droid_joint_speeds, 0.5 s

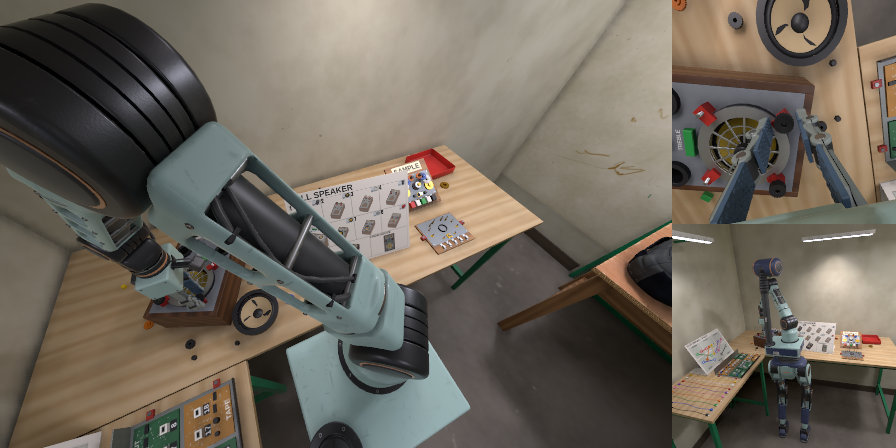R joints -53 32 -5 108 4 40 137, 340 359 955, 0 0 -100, -100 3 0, 33. Torso joints 419. Base. Head -24 52. Camera -11 104 1548, 56 -25 -79, -41 -91 0

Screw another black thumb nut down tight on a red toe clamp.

[0.06, 0.00, 0.08, 0.00, -0.07, 0.00, -0.32, 0.76, 0.000, 0.000, 0.000, 0.000, 0.00, 0.00]
